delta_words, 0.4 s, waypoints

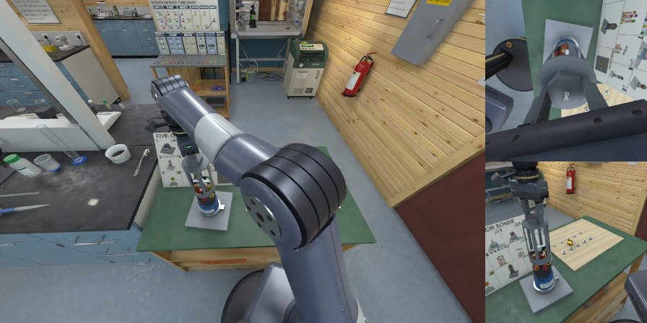R -160 397 360, 1 100 0, -35 0 94, 46. Base. Head 33 49. Camera 774, 0 75 66, 100 0 0

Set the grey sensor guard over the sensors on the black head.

R down 30 near 1 close 10 B500500500 E499500
